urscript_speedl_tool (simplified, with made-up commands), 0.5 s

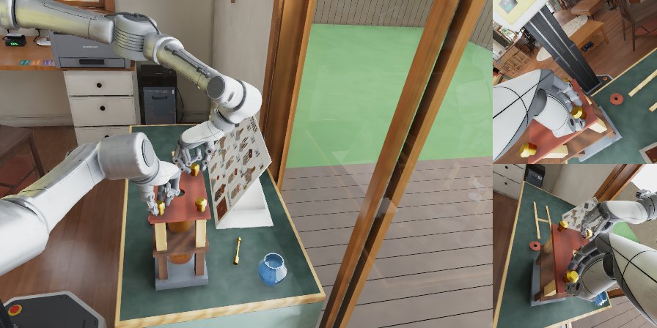R -151 578 647, 0 100 0, 35 -1 94, 22, tips 15 31 134, 26 70 135, 7 69 135, -11 47 60. L -87 579 807, 0 100 0, 99 0 16, 22, tips 15 -31 134, 26 -70 136, 6 -69 135, -11 -46 60. Base. Camera 866, 5 57 82, 100 -9 0

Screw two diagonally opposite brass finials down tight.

right: speedl(in_tool([-0.004, -0.001, 0.000, 0.02, -0.01, -1.11]), a=5)
right: rq_move(178)
right: set_thumb([-0.001, -0.010, 0.000])
right: set_index([0.000, 0.009, 0.000])
right: set_middle([0.000, 0.011, 0.000])
right: set_ring([0.000, 0.000, 0.000])
left: speedl(in_tool([0.001, 0.000, -0.002, -0.01, 0.00, -1.11]), a=5)
left: rq_move(177)
left: set_thumb([-0.003, 0.011, 0.000])
left: set_index([-0.002, -0.009, 0.000])
left: set_middle([0.000, -0.011, 0.000])
left: set_ring([0.000, 0.000, 0.011])
set_base([0.000, 0.000, 0.000])
